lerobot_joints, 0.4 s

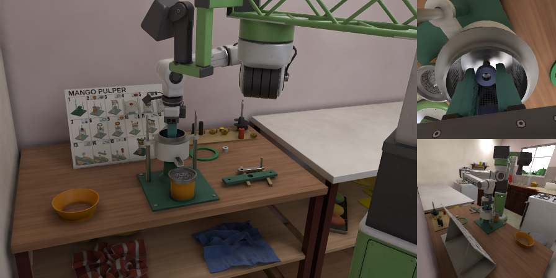R joints 62 91 -100 124 -95 81 23, 664 -11 167, 0 0 -100, 62 -78 0, 26. Torso joints 407. Base. Camera -175 910 703, 55 -74 -40, -79 -61 4
{"j1.pos": 62.1, "j2.pos": 90.8, "j3.pos": -100.3, "j4.pos": 123.8, "j5.pos": -95.1, "j6.pos": 81.0, "j7.pos": 23.3, "grip.pos": 28, "t1.pos": 406.7, "forward.pos": 0.0, "left.pos": 0.0, "turn_left.pos": 0.0}

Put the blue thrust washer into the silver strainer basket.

{"j1.pos": 62.0, "j2.pos": 90.3, "j3.pos": -101.1, "j4.pos": 123.6, "j5.pos": -95.9, "j6.pos": 80.6, "j7.pos": 23.4, "grip.pos": 1, "t1.pos": 406.7, "forward.pos": 0.0, "left.pos": 0.0, "turn_left.pos": 0.0}
